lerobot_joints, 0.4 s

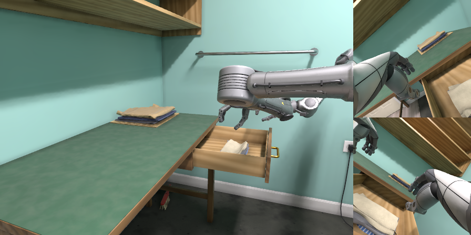R joints 26 99 -77 128 -64 -52 144, 502 -367 868, 71 11 -70, 69 11 72, 31, tips 15 28 134, 25 75 135, 6 75 135, -11 76 131. L joints 86 21 -95 117 24 -106 123, 589 -90 888, 43 4 -90, -90 -9 -44, 54, tips 13 -16 134, 25 -86 135, 7 -86 135, -11 -86 132. Torso joints 612. Base. Camera 294 898 1171, 48 -84 -25, -87 -49 -1
{"right_j1.pos": 26.2, "right_j2.pos": 99.2, "right_j3.pos": -77.0, "right_j4.pos": 128.2, "right_j5.pos": -64.4, "right_j6.pos": -51.9, "right_j7.pos": 144.4, "right_grip.pos": 30, "right_thumb_x.pos": 14.8, "right_thumb_y.pos": 27.8, "right_thumb_z.pos": 134.1, "right_index_x.pos": 25.1, "right_index_y.pos": 75.0, "right_index_z.pos": 135.0, "right_middle_x.pos": 6.3, "right_middle_y.pos": 74.9, "right_middle_z.pos": 135.2, "right_ring_x.pos": -11.3, "right_ring_y.pos": 75.8, "right_ring_z.pos": 131.4, "left_j1.pos": 86.3, "left_j2.pos": 21.0, "left_j3.pos": -95.5, "left_j4.pos": 117.4, "left_j5.pos": 23.8, "left_j6.pos": -106.3, "left_j7.pos": 122.5, "left_grip.pos": 52, "left_thumb_x.pos": 12.9, "left_thumb_y.pos": -15.9, "left_thumb_z.pos": 133.8, "left_index_x.pos": 25.1, "left_index_y.pos": -85.6, "left_index_z.pos": 134.9, "left_middle_x.pos": 6.7, "left_middle_y.pos": -85.8, "left_middle_z.pos": 135.0, "left_ring_x.pos": -11.3, "left_ring_y.pos": -86.4, "left_ring_z.pos": 131.7, "t1.pos": 612.1, "forward.pos": 0.0, "left.pos": 0.0, "turn_left.pos": 0.0}

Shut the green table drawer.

{"right_j1.pos": 17.3, "right_j2.pos": 97.2, "right_j3.pos": -80.6, "right_j4.pos": 132.8, "right_j5.pos": -76.5, "right_j6.pos": -68.1, "right_j7.pos": 143.4, "right_grip.pos": 31, "right_thumb_x.pos": 14.4, "right_thumb_y.pos": 26.6, "right_thumb_z.pos": 134.3, "right_index_x.pos": 25.3, "right_index_y.pos": 75.4, "right_index_z.pos": 135.0, "right_middle_x.pos": 6.3, "right_middle_y.pos": 74.8, "right_middle_z.pos": 135.3, "right_ring_x.pos": -11.4, "right_ring_y.pos": 76.3, "right_ring_z.pos": 131.5, "left_j1.pos": 87.1, "left_j2.pos": 25.6, "left_j3.pos": -95.0, "left_j4.pos": 122.7, "left_j5.pos": 24.5, "left_j6.pos": -107.1, "left_j7.pos": 122.5, "left_grip.pos": 52, "left_thumb_x.pos": 13.1, "left_thumb_y.pos": -15.5, "left_thumb_z.pos": 134.0, "left_index_x.pos": 25.1, "left_index_y.pos": -85.6, "left_index_z.pos": 135.0, "left_middle_x.pos": 6.8, "left_middle_y.pos": -86.0, "left_middle_z.pos": 134.8, "left_ring_x.pos": -11.4, "left_ring_y.pos": -86.6, "left_ring_z.pos": 131.7, "t1.pos": 610.1, "forward.pos": 0.0, "left.pos": -0.2, "turn_left.pos": 0.0}
